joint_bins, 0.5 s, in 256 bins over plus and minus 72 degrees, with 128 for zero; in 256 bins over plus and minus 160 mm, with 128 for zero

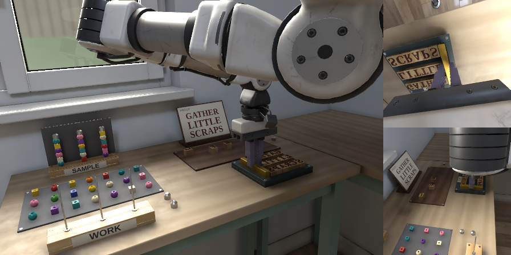R joints -16 100 107 130 93 71 87, 492 -262 36, 0 0 -100, 35 94 0, 13. Torso joints 632. Base. Camera 129 339 336, 67 -69 -27, -72 -69 -6

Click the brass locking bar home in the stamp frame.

128 128 128 128 128 128 128 65 128 128 128 128
